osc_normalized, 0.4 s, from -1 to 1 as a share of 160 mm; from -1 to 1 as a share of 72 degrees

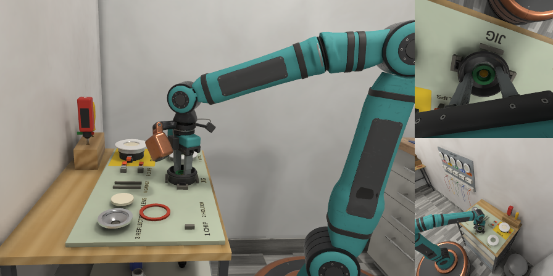R 519 -19 42, 0 0 -100, -73 68 0, 45. Camera 309 818 418, 16 -94 -30, -98 -18 6

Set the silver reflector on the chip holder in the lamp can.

[0.006, 0.012, 0.143, 0.000, 0.000, 0.000, 0.19]
